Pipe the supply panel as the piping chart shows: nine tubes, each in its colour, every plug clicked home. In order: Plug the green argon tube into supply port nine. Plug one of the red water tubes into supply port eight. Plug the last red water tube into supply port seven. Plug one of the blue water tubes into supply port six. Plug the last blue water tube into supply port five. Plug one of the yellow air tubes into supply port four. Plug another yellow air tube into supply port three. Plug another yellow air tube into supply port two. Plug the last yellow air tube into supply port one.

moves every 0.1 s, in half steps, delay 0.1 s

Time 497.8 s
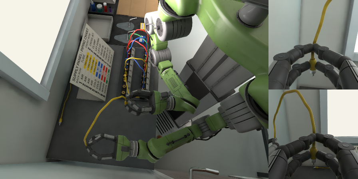C567 R496653301401486499498503600000t519499645i518508648m482511645r482489645e538681373 L460663261402481506508494600000t519504647i518494647m482489646r482511645e590698285

B491503464
B489504454
B487505445
B486506437
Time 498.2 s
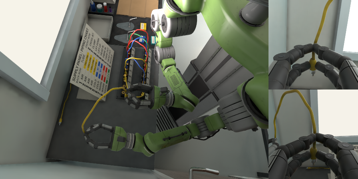C567 R496653310401486509508503600000t519499645i518508648m482511645r482489645e545681378 L456664274403481516517494598000t519504647i518494647m482489646r482511645e588698285

B484507430
B483507425
B482507421
B481508419
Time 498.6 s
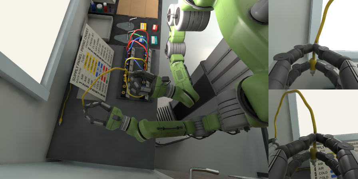C567 R500653328405486528528503596000t519499645i518508648m482511645r482489645e561681385 L453664300408481535537494593000t519504647i518494647m482489646r482511645e584698285

B481508418
B481508417
B482508419
B482507423
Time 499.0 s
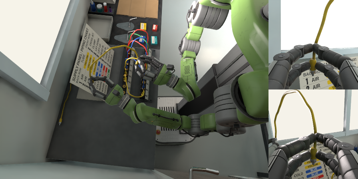C567 R509653348414486550550503587000t519499645i518508648m482511645r482489645e581681389 L457663333419481556558494582000t519504647i518494647m482489646r482511645e580698286

B484507428
B485506433
B487505441
B488504449
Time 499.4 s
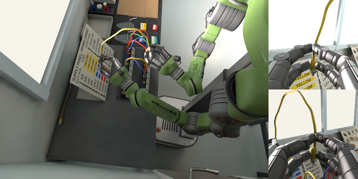C567 R520653364427486567567503574000t519499645i518508648m482511645r482489645e600681388 L467663359433481572574494567000t519504647i518494647m482489646r482511645e577698288

Lt499466474 B490504459
B493503469
B495502479
B498501490
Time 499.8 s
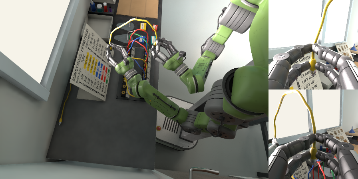C567 R529653372436486575576503565000t519499645i518508648m482511645r482489645e611681386 L475663374442481580581494558000t519504646i518494647m482489646r482511645e576698289

hold
hold
hold
hold
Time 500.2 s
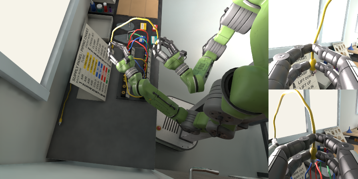C567 R530653373437486577577503564000t519499645i518508648m482511645r482489645e612681386 L476663376444481581583494556000t519503646i518494647m482489646r482511645e575698289

hold
hold
hold
hold
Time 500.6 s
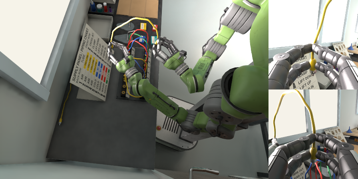C567 R530653373437486577577503564000t518499645i518508648m482511645r482489645e612681386 L476663376444481581583494556000t519503646i518494647m482489646r482511645e575698290

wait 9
Rt500530477
hold
R502500499 Li500547459
R508520500501496498500 L494514492496508499500
R513546504501490498500 L487534481490518497500
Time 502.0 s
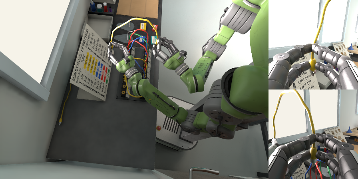C567 R530653373437486577577503564000t518500645i518508648m482511645r482489645e612681386 L476664376444481581583494556000t519503646i518493647m482489646r482511645e575698289

R519566508501486496500e528514546 L484546468490528499500e486504506
R524576511501484496500e517510528 L485546460491534502500e461506511
R526582512503482497500 L484548457493536504500r500457467
R523582515503480497500 L484554457493536504500
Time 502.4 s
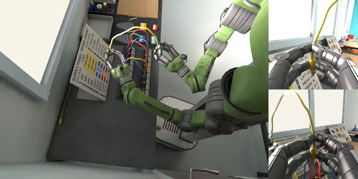C567 R533665374431487571571501570000t518500645i518508648m482511645r482489645e617683394 L473672370459487590591496541000t519503646i518493647m482489646r482511645e570699291

R520582518501480496500 L484560457491536503500
R519582520501480496500 L483566459491538503500
R518582522501480496500 L486568462493536504500
R515582525501478496500 L490568464493536504500
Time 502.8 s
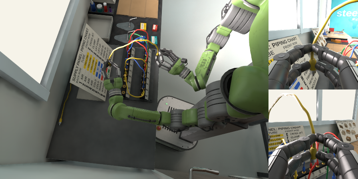C567 R537683377420488559560498580000t518500645i518508648m482511645r482489645e624682407 L471685362484491598599501516000t519503646i518493647m482489646r482511645e557699292

R512580529501476498500 L493568467493536504500
R507578531501474498500 L498566470493534504500
R495574536500474500500 L502568471495532503500
R486568540502474501500 L506570475495532503500
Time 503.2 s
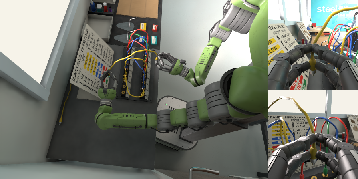C567 R538700383411489545545496589000t518500644i518508648m482511645r482489645e630680418 L470699355509495599600504491000t519503646i518494647m482489646r482511645e541696291

R476556532499476502500 L514560481496528501500
R470540524496476501500 L524548488496522499500
R468528517495476503500 L533540493499518498500
R471518508496474501500 L546532499501516498500
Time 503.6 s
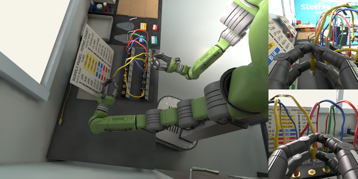C567 R533712390405487529530497595000t518500644i518508648m482511645r482489645e648681408 L473712350528497596596504472000t519503646i518494647m482489646r482511645e529691290

R470510502498474499500 L559524505501514498500
R473508500500478494500 L563518506501510498500
R480512504501486490500 L553512505501508498500
R489512507502492492500 L536506505
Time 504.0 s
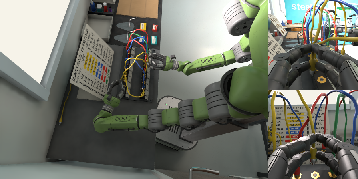C567 R527715390402488514514500599000t518500644i518508648m482511645r482489645e656684383 L484718351537495593593503463000t519503646i518494647m482489646r482511645e533693291

R494504505501496496500 L516502503502502499500
Re514532494
L500498500
Re516532503
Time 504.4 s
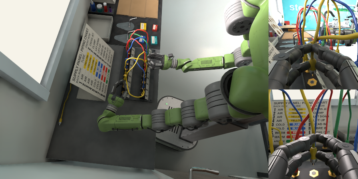C567 R525717391401493510510499599000t518500644i518508648m482511645r482489645e655685377 L488719351539494592592503461000t519503646i518494647m482489646r482511645e536695291

hold
hold
hold
R502498501 L504498501
Re516532501
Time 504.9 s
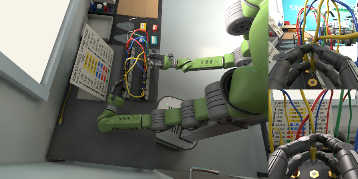C567 R525717391401492510510499599000t518500644i518508648m482511645r482489645e655685377 L488719351539494592592503461000t519503646i518494647m482489646r482511645e536695291

Re516532501
hold
Re495490503 L501500498e492482500
R500508500 L500504500
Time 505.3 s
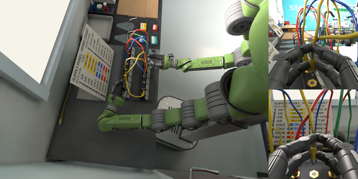C567 R525717391401492510510499599000t518500644i518508648m482511645r482489645e655685377 L489719351539494592592503461000t519503646i518494647m482489646r482511645e536695292

R500516500 L500508500
R499524502 L502514501498500501500
R500522500e494518505 L500512500e500498500
R500518500 L502514501
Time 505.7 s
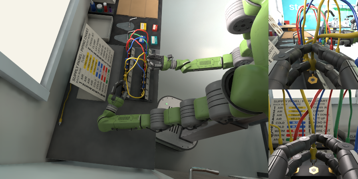C567 R525721392401492510510498599000t518500644i518508648m482511645r482489645e653685377 L488721351539495592592503461000t519503646i518494647m482489646r482511645e534693292

R502514501 L502514501
R502514501 L502512501
R500512500500502500500 L502510501
L502506501
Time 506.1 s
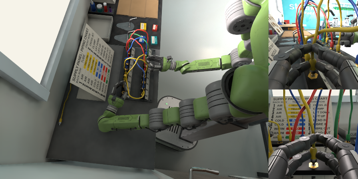C567 R525724392401492510510499599000t518500644i518508648m482511645r482489645e652687377 L488723352539495592592503461000t519503646i518494647m482489646r482511645e533692292

R502506499 L502504499
L502504499
hold
hold
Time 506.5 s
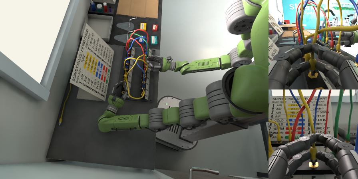C567 R525724392401492511511498599000t518500644i518508648m482511645r482489645e651688378 L488724352539495592592503461000t519503646i518494647m482489646r482511645e532692292

R502510501 L502510501
R502516501 L502516501
R502522501 L502522501
R502526501 L502524499
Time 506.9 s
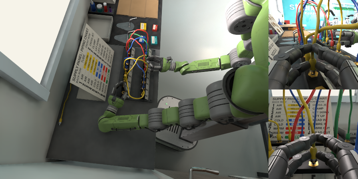C567 R525725392401491511511499599000t519500644i518508648m482511645r482489645e651688378 L488725352539494592592504462000t519503646i518494647m482489646r482511645e531691292

R502528501 L502524501
R502526501 L502522501
Lm500544466
R500518500 L502518501
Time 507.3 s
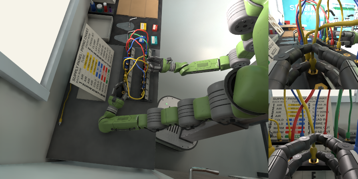C567 R525726392401490511511498599000t519500644i518508648m482511645r482489645e649689378 L488726351538494592592504462000t519503646i518494647m482489646r482511645e529690292

R500506500 L504506501
R500494500 L504496501
R500494500 L502494501
R500494500
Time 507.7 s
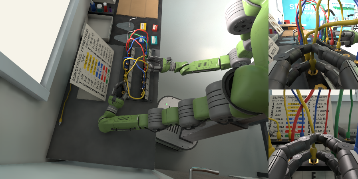C567 R525726392401492511511498599000t518500644i518508648m482511645r482489645e651688378 L488725351539495592592503461000t519503646i518494647m482489646r482511645e531692292

hold
hold
Rt500528479i500452460m500457468r500543468 Lt499467476i500546461m500544467r500458468
Rt500517488i500464475m500468480r500532480 Lt499478485i500534475m500533479r500468480
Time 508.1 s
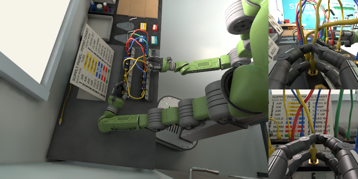C567 R525726392401493511511498599000t518500644i518508648m482511645r482489645e651688378 L488725352539495592592503461000t519503646i518494647m482489646r482511645e532692292

Rt500496498i500490492m500490495r500510495 Lt499500496i500508493m500510495r500491495
Rt500482502i500509499m500506501r500493501 Lt499514500i500489499m500494501r500507501
Rt500481502i500512499m500508501r500492501 Lt499516501i500486500m500492501r500509501
Rt500485503i500512501m500509501r500492501 Lt500515502i500484502m500491502r500508502
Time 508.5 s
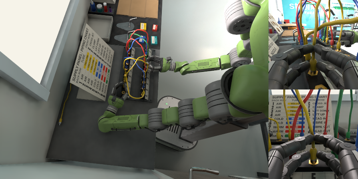C567 R525725392401492511511498599004t518489645i518509645m482514646r482486646e651688378 L488725352539495592592503461003t518511645i518491645m482487646r482514646e532692292

Rt500495501m500506501 Lt500505501i500492501m500494501r500505501
Rm500502500r500498500 Li500498500m500498500r500501500
R506504500m500499500r500501500 L501500498t500498500i500501500m500501500
R525512495498502499500t500501500r500501500 L497502489
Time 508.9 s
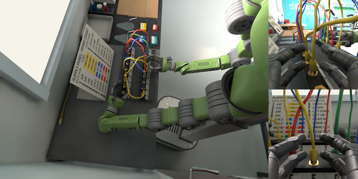C567 R525725392401492511511499599023t518480647i518519646m482520647r482480647e651688378 L488725352539495592592503461024t518520647i518480646m482480647r482520647e532692292

R545512490498506499500 L489500474498498499500m500501500
R551488490498512506500 L479494452493496502500
R550462494500518515500 L471486435489494507500
R540452499499522516500 L469482428486492511500
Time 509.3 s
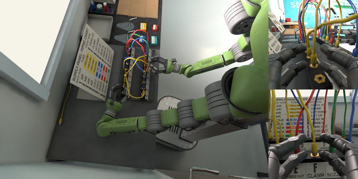C567 R533724390402490516516500599022t518481647i518519646m482519646r482481647e655685387 L485725344537498593593503463022t518519647i518481647m482481647r482519646e530691289

R528452504497526511500e436498637 L469478430482492511500
R518450501491528510500e418506607 L470474434480492513500
R516458494486528504500e412512578 L472474441476492518500
R516464488482524503500e421516547 L475478453472492523500
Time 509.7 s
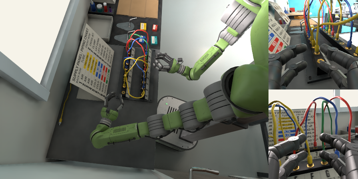C567 R539714391407484533532506594022t518481647i518519646m482519646r482481647e646683414 L478720330530514594595506469022t518519647i518481647m482481647r482519646e531689284

R510456488483518507500e453516517 L478488475470496524500e509502497
R502444492485512514500 L483496495471500527500
R495442494487508515500 L486504506473504527500
R492448493490506514500 L488508507472506529500
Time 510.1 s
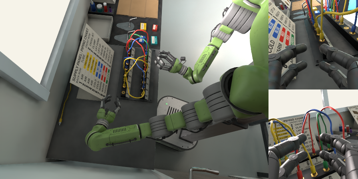C567 R540704389412483544542518589022t518481647i518519646m482519646r482481647e635685420 L473719325523538589593517468022t518519647i518481647m482481647r482519646e534689283

R488450492490504512500 L488512507473508527500
R486448490491500510500 L489514509473510527500
R482444490491500508500 L489514509473512527500
R476442491493500508500 L493512508473512527500
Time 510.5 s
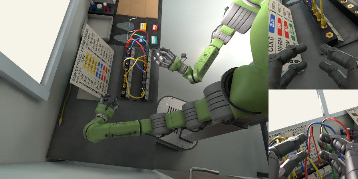C567 R537694387414481547542528587022t518481647i518519646m482519646r482481647e636686417 L470723327519559578586528458022t518519647i518481647m482481647r482519646e534690286

R467438492495502509500 L494510507473514527500
R460438494498502508500 L493508504474516525500
R449438497498502506500 L492506500474518524500
R437438500501502504500 L492502498476520524500
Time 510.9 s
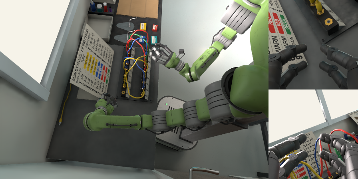C567 R529681386416478550542533585022t518481647i518519646m482519646r482481647e637688410 L468726327514576563575534443022t518519647i518481647m482481647r482519646e535691289

R424438509 L493498496478522525500
R414440516 L492494493478522525500
R409444525499500496500 L492490491479520523500
R407448531500498494500 L493488488479520521500
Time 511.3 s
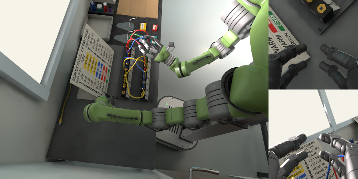C567 R512668389417476551542533584022t518481647i518519646m482519646r482481647e632691396 L465726326508587548559535427022t518519647i518481647m482481647r482519646e535691292

R407452537498496491500 L496484486481520521500
R411452540499494489500 L498482487484520520500
R426454538498492491500 L500484487487516517500
R447462530498492493500 L501486490488514513500
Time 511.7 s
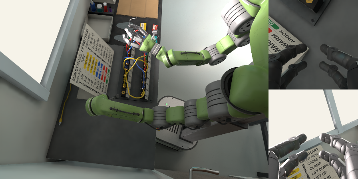C567 R492658396415482550543531585022t518481647i518519646m482519646r482481647e619692385 L464723323501593536542532415022t518519647i518481647m482481647r482519646e536691294

R472478517 L502492494
hold
hold
hold
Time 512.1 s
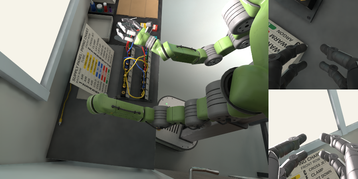C567 R487654399413484547541531586022t518481647i518519646m482519646r482481647e613690383 L464722321498595532537530412022t518519647i518481647m482481647r482519646e536691294

hold
hold
R502502501
hold
hold
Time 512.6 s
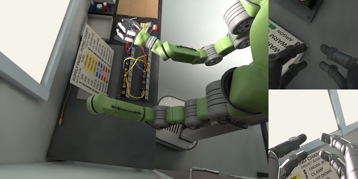C567 R487655399413484547541531586022t518481647i518519646m482519646r482481647e613690383 L464722321498595532537530412022t518519647i518481647m482481647r482519646e536691294

R504500499
hold
hold
B503502501
B512508506
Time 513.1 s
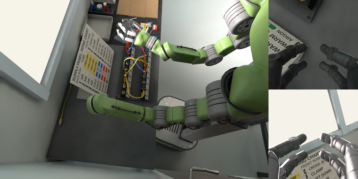C567 R487655399413484547541531586022t518481647i518519646m482519646r482481647e613690383 L464722321498595532537530412022t518519647i518481647m482481647r482519646e536691294

B525516512
B536523518
B545529521
B550533524
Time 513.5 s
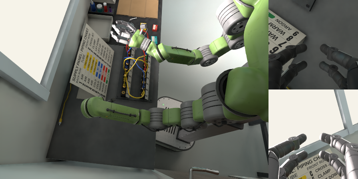C567 R477654394412484545538531587022t518481647i518519646m482519646r482481647e601690381 L455721315497595531540530413022t518519647i518481647m482481647r482519646e527691290

B551533524
B546530523
B539525519
B528519514
